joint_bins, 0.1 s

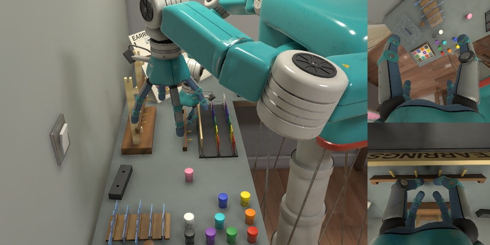R joints 17 80 -63 118 45 -52 27, 280 -426 52, 14 -3 -99, 86 50 11, 29, tips 0 -21 123, 21 0 124, 0 21 123, -21 0 123. L joints 91 42 -62 92 -81 102 -19, 456 120 428, 0 0 -100, 1 -100 0, 126, tips 0 73 123, 73 0 123, 0 -73 123, -73 0 123. Torso joints 589. Base. Camera 593 751 812, -21 -82 -54, -96 27 -3

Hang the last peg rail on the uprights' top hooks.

127 126 127 125 127 129 127 58 128 129 128 126 128 128 128 126 127 129 128 127 128 128 128 128 128 128 128 255 128 128 128 128 128 128 128 128 128 128 128 128 128 128 128 128
